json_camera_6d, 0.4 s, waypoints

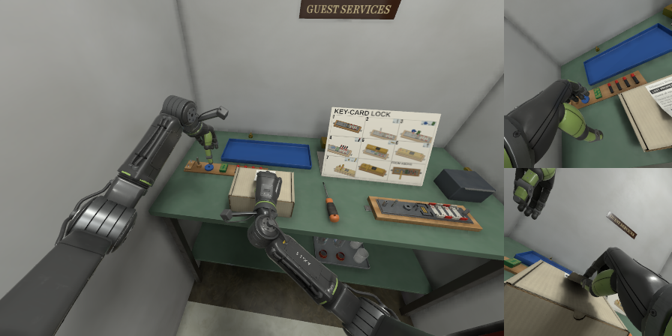R 38 44 667, 6 -4 100, 13 -99 -5, 0, tips 16 40 124, 17 52 125, 7 45 63, -10 43 56, -22 42 51. L -140 -54 678, 14 79 60, 1 61 -80, 80, tips 15 1 125, 21 -94 126, 4 -94 125, -12 -95 122, -28 -96 107. Base. Head -6 41. Camera 1452, 0 -75 -66
{"right": {"position": [0.038, 0.044, 0.667], "rotation": [-0.989, -0.136, 0.052, 0.134, -0.990, -0.050], "gripper": 0.000, "thumb": [0.016, 0.040, 0.124], "index": [0.017, 0.052, 0.125], "middle": [0.007, 0.045, 0.063], "ring": [-0.010, 0.043, 0.056], "little": [-0.022, 0.042, 0.051]}, "left": {"position": [-0.140, -0.054, 0.678], "rotation": [0.990, -0.117, -0.074, 0.012, 0.606, -0.795], "gripper": 0.080, "thumb": [0.015, 0.001, 0.125], "index": [0.021, -0.094, 0.126], "middle": [0.004, -0.094, 0.125], "ring": [-0.012, -0.095, 0.122], "little": [-0.028, -0.096, 0.107]}, "base": [0.000, 0.000, 0.000], "head": [-0.106, 0.715]}

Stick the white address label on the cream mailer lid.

{"right": {"position": [0.040, 0.041, 0.676], "rotation": [-0.983, -0.174, 0.057, 0.183, -0.925, 0.332], "gripper": 0.013, "thumb": [0.016, 0.023, 0.124], "index": [0.016, 0.068, 0.125], "middle": [0.007, 0.044, 0.067], "ring": [-0.010, 0.041, 0.058], "little": [-0.022, 0.040, 0.054]}, "left": {"position": [-0.140, -0.054, 0.678], "rotation": [0.991, -0.116, -0.073, 0.012, 0.606, -0.796], "gripper": 0.080, "thumb": [0.015, 0.001, 0.125], "index": [0.021, -0.094, 0.125], "middle": [0.004, -0.094, 0.125], "ring": [-0.012, -0.095, 0.122], "little": [-0.028, -0.096, 0.107]}, "base": [0.000, 0.000, 0.000], "head": [-0.105, 0.715]}
